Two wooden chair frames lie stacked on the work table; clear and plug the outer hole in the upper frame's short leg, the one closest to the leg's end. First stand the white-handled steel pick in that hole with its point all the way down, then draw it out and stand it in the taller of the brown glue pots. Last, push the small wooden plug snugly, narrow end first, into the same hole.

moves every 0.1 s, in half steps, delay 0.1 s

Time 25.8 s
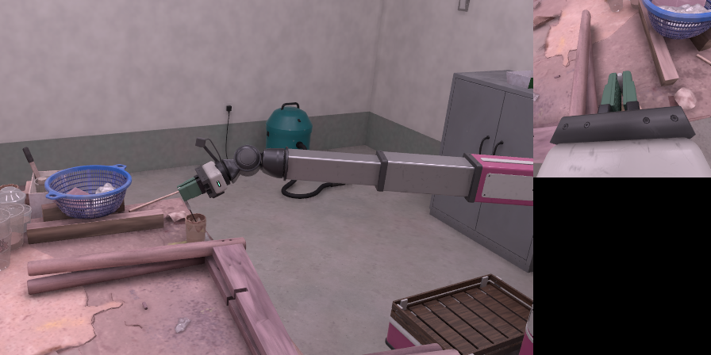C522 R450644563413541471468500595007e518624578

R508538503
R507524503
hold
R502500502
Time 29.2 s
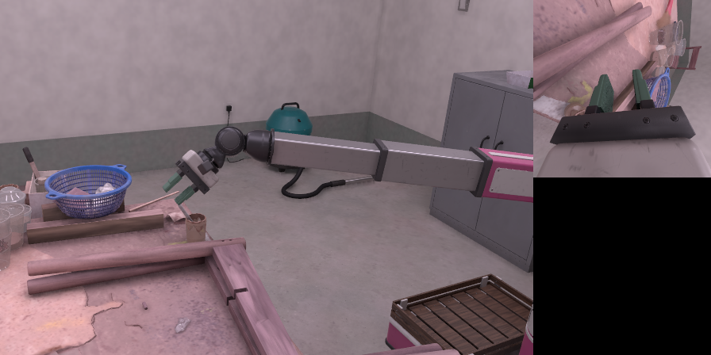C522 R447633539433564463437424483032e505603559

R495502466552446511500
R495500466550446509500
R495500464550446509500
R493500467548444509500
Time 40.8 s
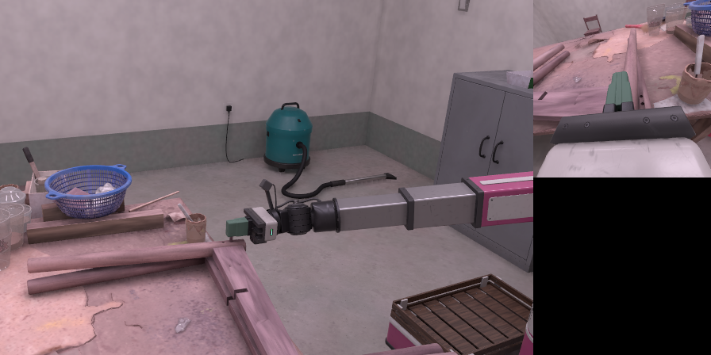C522 R482652538409497458458500591000e551649561

R500520502
R500520502
hold
R500520502
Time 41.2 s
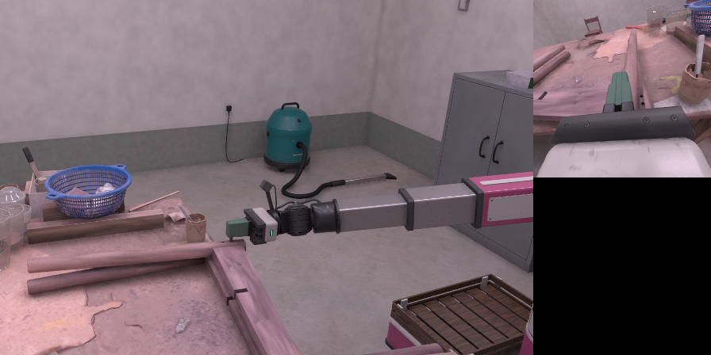C522 R482652538409496458458500591000e551650561

hold
hold
hold
hold
R500524502
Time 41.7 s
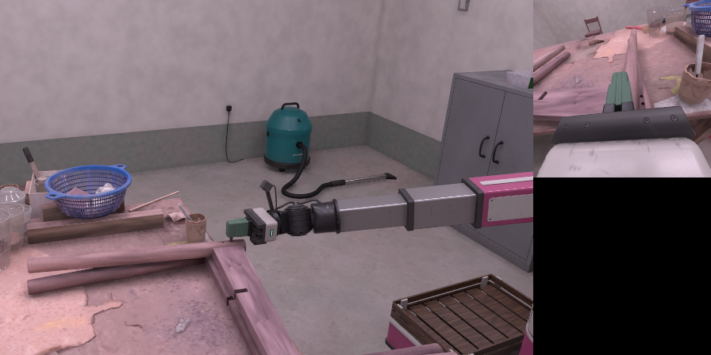C522 R482652538409496458458500591000e551650561

R500528502
hold
hold
hold
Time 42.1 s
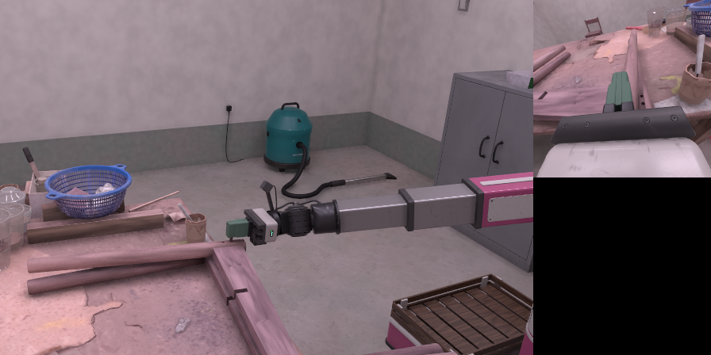C522 R482652538409496458458500591000e551651561

R498516502
R498502502
R503480504
R511456506500500498540
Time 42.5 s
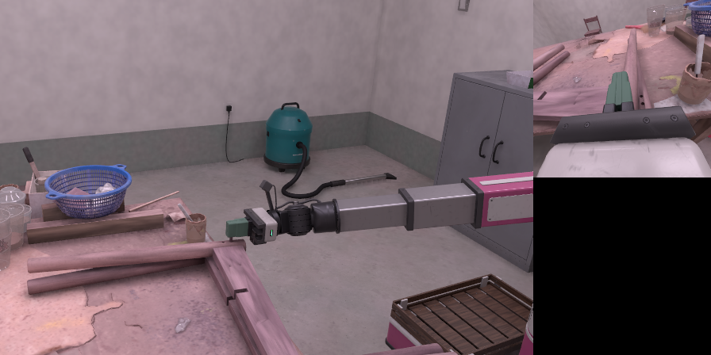C522 R482651538409498458458500591000e552648561

R535434517500500498540
R559428528500500500540
R572432534500500500540
R567440533500500500540
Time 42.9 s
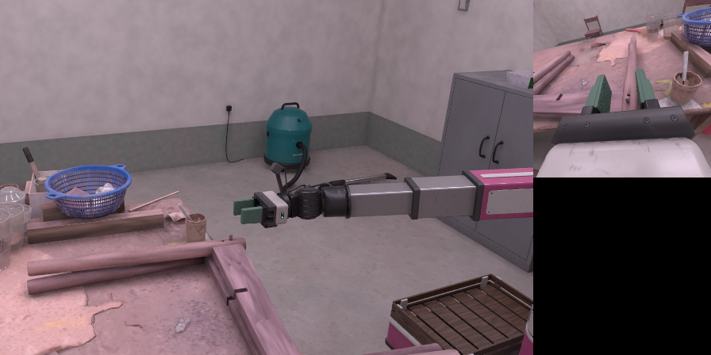C522 R492638543409498458458500591068e562637565

R552454525500500500526
R537466517
R520482509
hold
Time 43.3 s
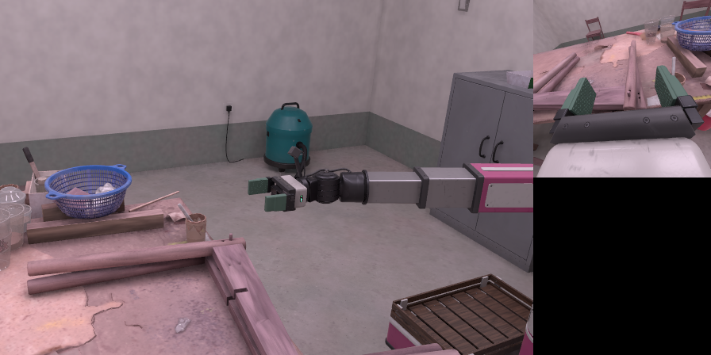C522 R500631546409498458458500591094e570631569

R500496502
hold
hold
hold
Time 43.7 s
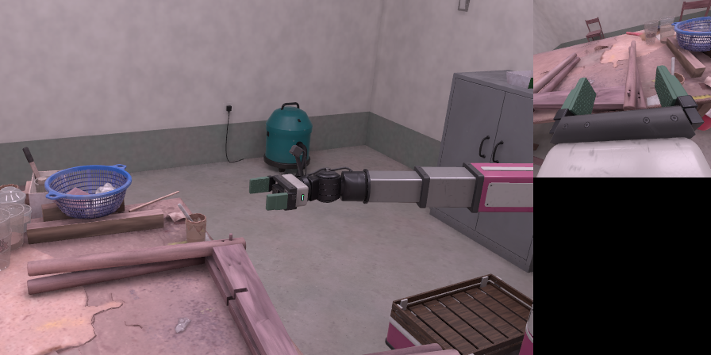C522 R500631546409498458458500591094e570631569

hold
hold
hold
hold
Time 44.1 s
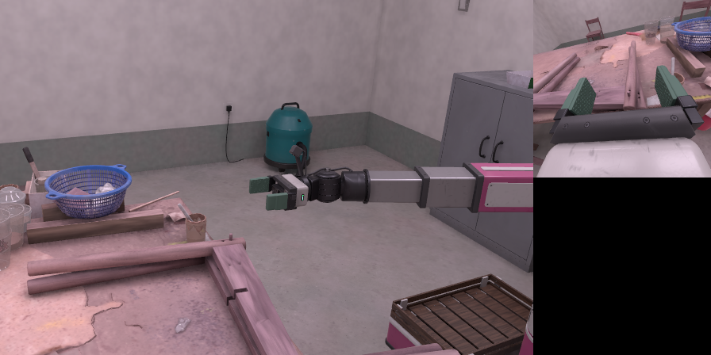C522 R500631546409498458458500591094e570631569

done
